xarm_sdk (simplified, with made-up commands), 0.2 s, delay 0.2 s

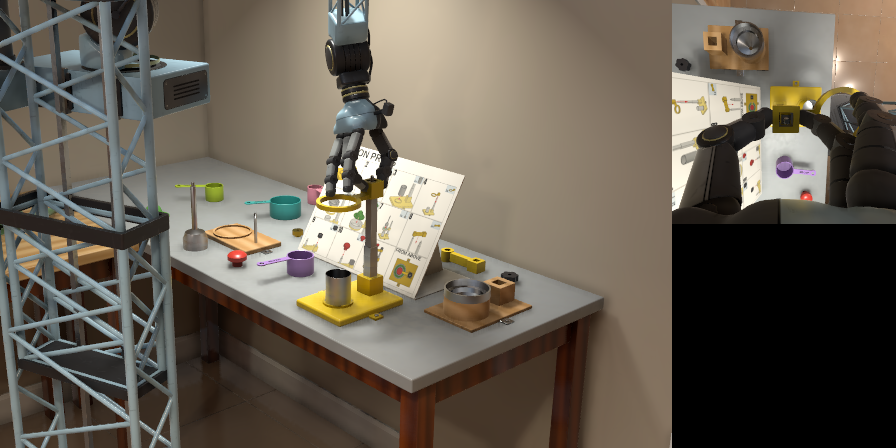R 419 -364 278, -20 -33 -92, -92 40 5, 28, tips 0 -25 174, 30 94 177, 0 27 177, -30 95 177. Base. Camera -1373 -1223 851, 84 44 -32, 47 -88 1
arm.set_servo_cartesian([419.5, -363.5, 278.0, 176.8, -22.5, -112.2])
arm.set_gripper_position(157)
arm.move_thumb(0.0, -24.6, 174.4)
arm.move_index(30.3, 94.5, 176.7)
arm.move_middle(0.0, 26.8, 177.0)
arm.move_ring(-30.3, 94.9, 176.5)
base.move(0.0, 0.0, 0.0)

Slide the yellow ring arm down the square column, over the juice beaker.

arm.set_servo_cartesian([419.2, -363.3, 264.3, 176.8, -26.4, -112.0])
arm.set_gripper_position(74)
arm.move_thumb(0.0, -0.2, 164.9)
arm.move_index(30.3, 90.9, 177.7)
arm.move_middle(0.0, -19.7, 153.0)
arm.move_ring(-30.3, 91.1, 178.1)
